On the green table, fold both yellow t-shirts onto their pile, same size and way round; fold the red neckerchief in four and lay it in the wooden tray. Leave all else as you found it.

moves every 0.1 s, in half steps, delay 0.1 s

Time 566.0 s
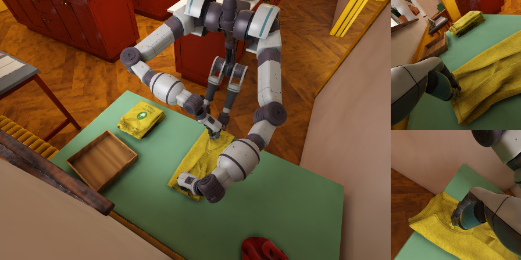C554 R530727405501600501587500451000t520553653i530564655m506561655e417658484 L496730328500600501587500450000t519450654i530440654m505437654e592665391

hold
hold
hold
hold
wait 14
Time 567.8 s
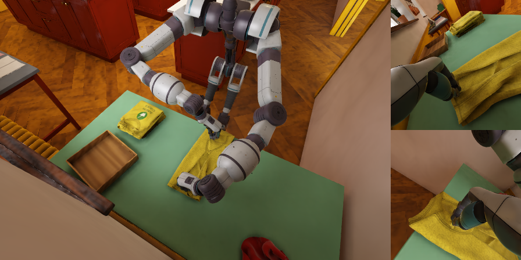C554 R530727405501600501587500451000t520553653i530564655m506561655e417658484 L496730328500600501587500450000t519449654i530439654m505438654e592665391

hold
hold
hold
hold
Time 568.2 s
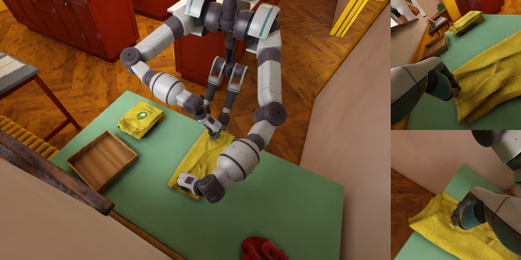C554 R530727405501600501587500451000t520553653i530564655m506561655e417658484 L496730328500600501587500450000t519449654i530439654m506439653e592665391

Lt502499500i500496501m500496502
hold
Li500497500
Li500498500
Li500498500
hold
Lt502498499i500497500
hold
Li501496500
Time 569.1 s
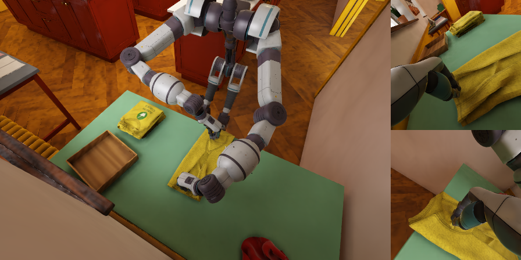C554 R530727405501600501587500451000t520553653i530564655m506561655e417658484 L496730328500600501587500450000t519452654i530439654m506436655e592665391

hold
Li501496500
Li500496500
Li500496500
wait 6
Li501496501
hold
hold
R500504500 L502502500
R498510502500500502500 L504508500
R498514504 L506512497498500500500t501498499i500495501
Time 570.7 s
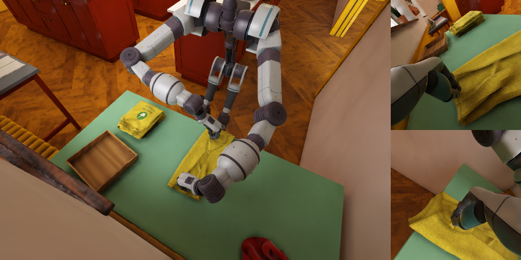C554 R530728405500600501587500451000t520553653i530564655m506561655e417659484 L496731328500600501587500450000t519452654i530439654m506436655e592666391

R499514506498502502500 L506512497i500495501
R498512504 L506508497i501495501
L502504500500498500500t502493498i500500499m500502499
Lt503486496i500506497m500504498
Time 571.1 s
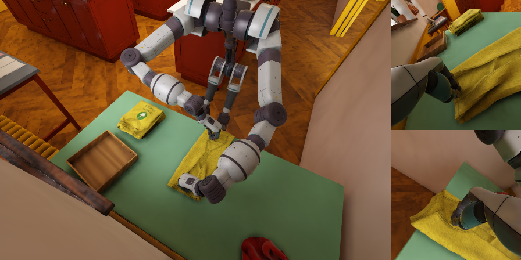C554 R530730406500600500587500450000t520553653i530564655m506561655e417660485 L497733328500600500587500451000t519452653i530439654m506436655e593667391

Lt504479493i499510495m501506497
Lt504478492i499511495m501506497
Lt505478493
hold
Li498509496
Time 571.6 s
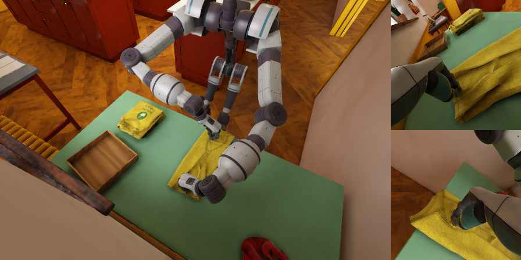C554 R530730406500600500587500450000t520553653i530564655m506561655e417660485 L497733328500600500587500451000t518449653i531442653m506438654e593667391

hold
R498500502t503515494i499491496m500497497 Lt505483494i499504498m500502498
R496500502t502499498i500506500m500506498 L502498500t504497498i500494501m500492501
R494500503t502485500i500516500m500516500 Lt504513500i501483502m500490500
R496500502t502479501i500515501m500520501 Lt504515501i501479502m500484501
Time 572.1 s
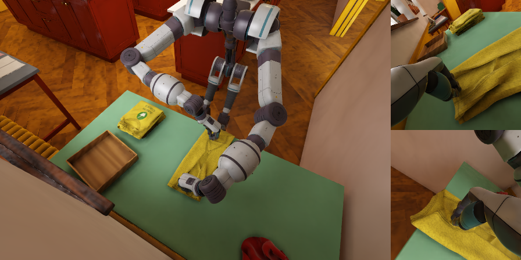C554 R529730406500600500587500450000t520553652i530566654m506564653e416660485 L497732328500600500587500451000t518450653i530439654m506434654e593666391

R496500502t501480501i499515500m500518501 Lt502515501i500482500m500487501
R496500502 L502498498t500508500i499489499
R494500503m500504500 Lm500496500
R494500505t500499500
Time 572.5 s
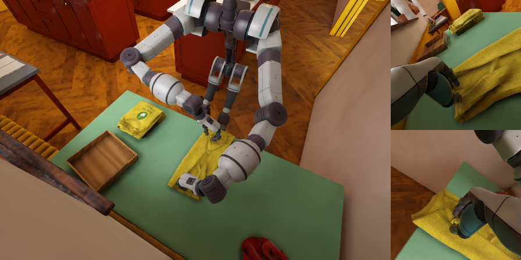C554 R528730407500600500587500450031t522532653i530583654m506584654e416660486 L497732327500600500587500451025t521465654i530419655m506419655e593666391

R494500505
R496500504 L500498500
R496500502
hold
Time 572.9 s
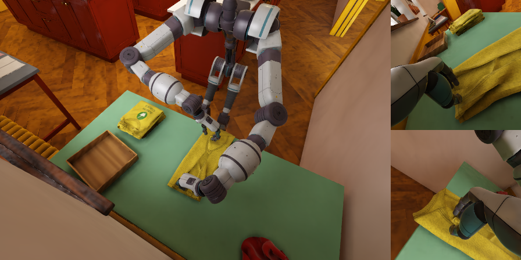C554 R527730407500600500587500450032t522532653i529584654m506585655e415660487 L497732327500600500587500451027t521466653i530418655m506418655e593666391

hold
hold
R494502503
R489504507 L500498500
R479504514 L500494500
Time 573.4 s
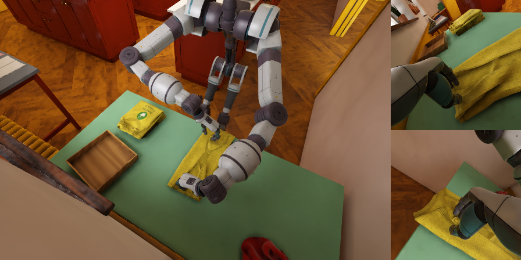C554 R526730408499600500587500450032t522532653i529584654m506585655e414660488 L497732327500600500587500451027t521466653i530418655m506418655e593666391

R471504517 L500488500
R467504517 L502484500
R467504517 L502484500
R470502519 L504482498500494500500
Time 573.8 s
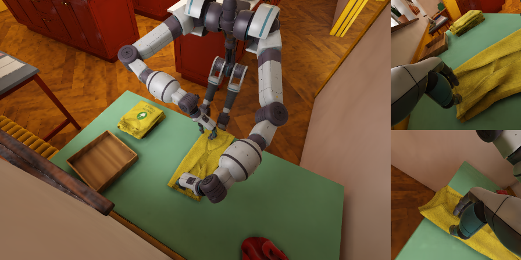C554 R521731411500600500587500450032t522532653i529584654m506585655e410660494 L497729327500600500587500451027t521466653i530418655m506418655e594665391

R470500519 L506478495500488500500
R470498519e480488526 L509472491500482500500
R471496517e480486526 L511470487500480500500e532486495
R475496514e484488521 L511472487500482500500e530486495
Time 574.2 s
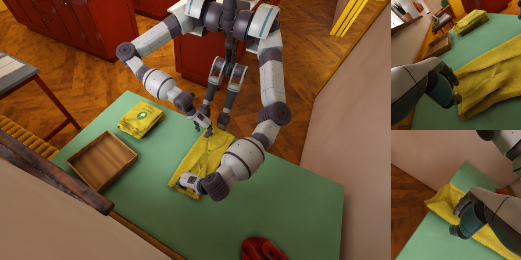C554 R515731414500600500587500450032t522532653i529584654m506585655e406658499 L499725326500600500591500459027t521466653i530418655m506418655e599664390

R481496510 L509478491500488500500e522488496
L506490495502492500500
R496498500
R500500500 L498498498500500502500
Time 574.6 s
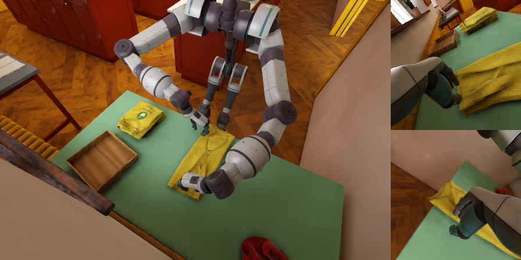C554 R511730416500600500587500450032t522532653i529584654m506585655e405657502 L500721324501600500594499467027t521466653i530418655m506418655e602662390

L500500500
hold
R496494496500502498500t500499500i500501500 L500498498500498500500t500503500i500497500m500497500
R489484487500508498500 L499494494500492500500
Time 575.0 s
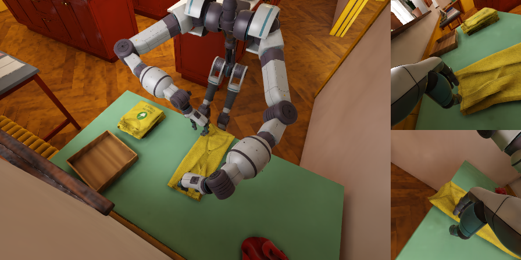C554 R511730416500600500587500450032t522532653i529584654m506585655e405657502 L500721324500600500594500466027t521466653i530418655m506418655e602663390

R480470474500516500500 L501490488500486500500t500503500
R471458462500524500500 L503486486500480500500
R464450455500530500500 L504482482500476500500
R462450453500532500500 L504482480500474500500
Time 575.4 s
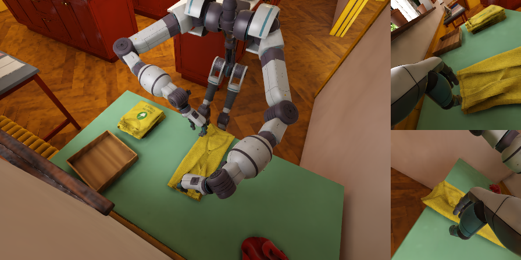C554 R507724411500600500580500440033t522531653i529585654m506585655e403654503 L500719322500600500597500476033t521469653i530415655m506415655e605662390

R463454449500532500500e495474494 L502484482500474500500
R463458447500530500500 L502486482498474500500
R463466445500530500500 L500488482498474502500
R465474445500530500500 L500490482500474502500
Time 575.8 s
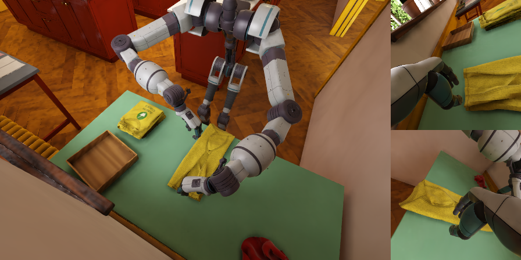C554 R499715400501600501565500424033t522531653i529585654m506585655e403650501 L501715318501600500600499494033t521469653i530415655m506415655e608661389

R465482441498530500500 L500494482500474502500
R465490439498528500500 L499496484498476500500
R464498437500526500500e512498477 L497500484498480500500
R466500435500524502500e514496473 L497500484500480500500
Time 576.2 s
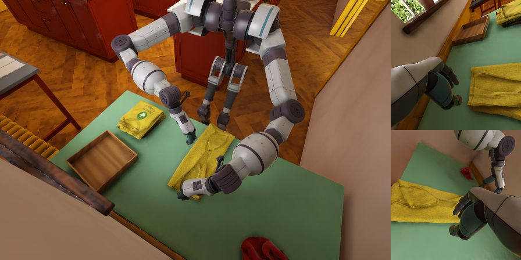C554 R492712389501600500549500413033t522531653i529585654m506585655e405650497 L501714315500600500599500512033t521469653i530415655m506415655e610661390

R466500433498522502500e515496471 L497500484500480500500
R468502433498520500500e517502470 L497500484500480500500
R468502431498522500500e519502468 L497500484498482500500e504492498
R468502431498522500500 L497500484498482500500e504490498
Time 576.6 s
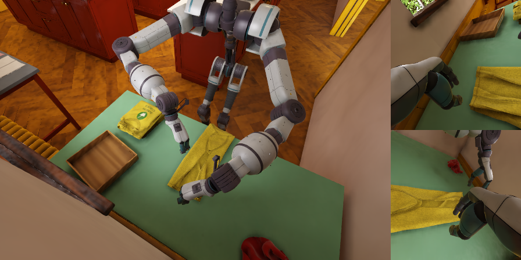C554 R485712375501600501535500406033t522531653i529585654m506585655e409649491 L500714311500600500597500525033t521469653i530415655m506415655e610660389

R470500428498522502500 L497500484500482500500
R469502426498522502500 L497502486500480500500
R469504422498522502500 L497502486500480500500
R469506420498522500500e536500455 L497502486498482500500
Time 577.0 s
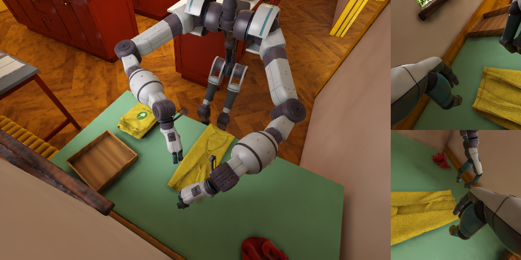C554 R479712361501600500520500402033t522531653i529585654m506585655e414650483 L499715308500600500593500538033t521469653i530415655m506415655e610659389

R471504418498522500500 L497500484498482502500
R471504418498522502500 L495500484498482502500
R473506416500522502500 L495504486500480500500
R472508414498522502500e553498443 L495502486500480500500
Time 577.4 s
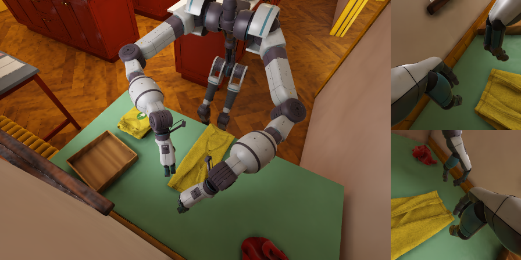C554 R473713345501600500505500400033t522531653i529585654m506585655e423650473 L499715305500600500587500549033t521469653i530415655m506415655e609659389

R472508410498522500500e559494441 L495502486500482500500
R472510410498522502500 L495504486500482500500
R477508418498518502500 L493502489500482500500
R482508435498514502500 L493502491498486500500
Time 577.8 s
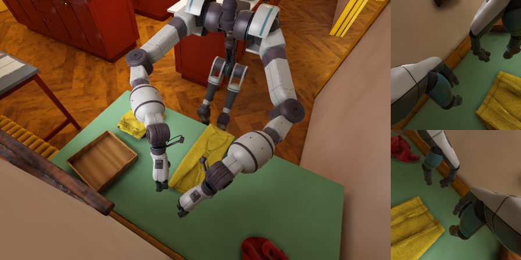C554 R467715327501600501489501401033t522531653i529585654m506585655e437649461 L497715303500600500580500560033t521469653i530415655m506415655e607658388

R488506459498510502500 L497502494498492500500
R494502480
L500498500
hold
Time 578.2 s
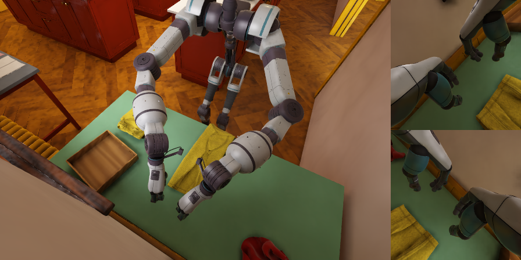C554 R465716320501600501484501401033t522531653i529585654m506585655e442649457 L497716301500600500576501564033t521469653i530415655m506415655e607659389

R500502500498500500500
hold
B499500500
B490500500
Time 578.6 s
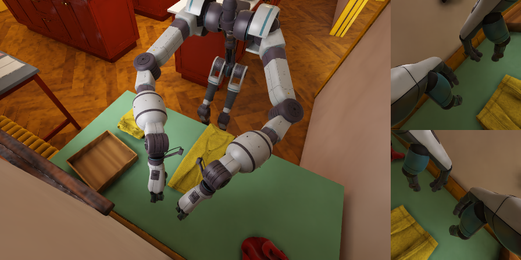C554 R465716320501600500484500401033t522531653i529585654m506585655e442649457 L497716301500600499576501564033t521469653i530415655m506415655e607659389

B475500500
B459500499
R507486511 B449500499
B448501500
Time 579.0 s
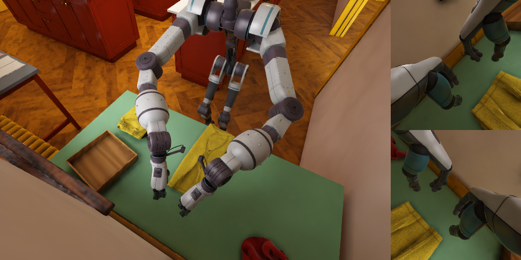C554 R469717328501600500484501401033t522531653i529585654m506585655e449649469 L501717310500600500577500564033t521469653i530415655m506415655e613659400

B456501500
B473500500
hold
hold
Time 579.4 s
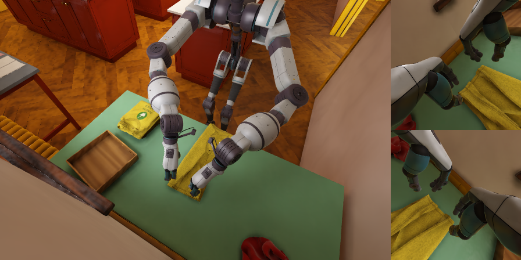C554 R479714344500600499484499401033t522531653i529585654m506585655e455649480 L511714326499600499577502564033t521469653i530415655m506415655e620659412

hold
hold
hold
hold
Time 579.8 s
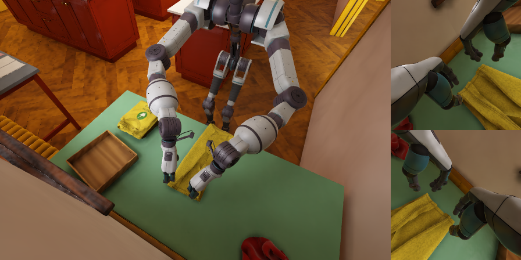C554 R477716342501600500484500401033t522531653i529585654m506585655e454649480 L509716323500600500577500564033t521469653i530415655m506415655e619659411

hold
hold
hold
hold
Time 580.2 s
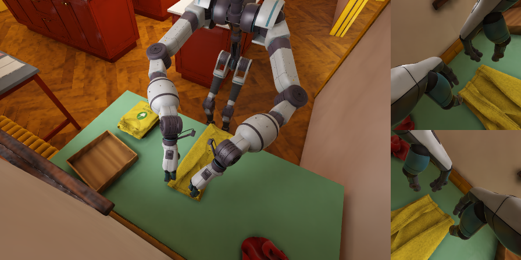C554 R477716342501600500484500401033t522531653i529585654m506585655e454649480 L509716324500600499577501564033t521469653i530415655m506415655e619659411

R500502498 L500502502
R497510494 L498510500
R495522488 L494522499
R491528485 L493528495
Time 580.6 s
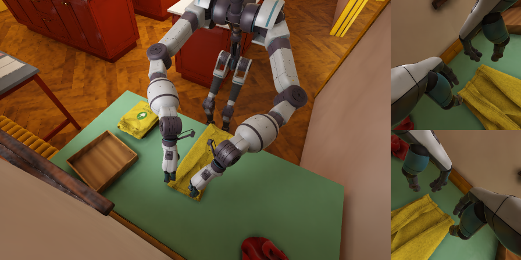C554 R477717342501600500484500401033t522531653i529585654m506585655e456650479 L509717324500600499577501564033t521469653i530415655m506415655e619660411

R493530485 L493530495
R495528488 L494530497
R497528492 L494528501500498500500
R497528494500500502500 L498530500
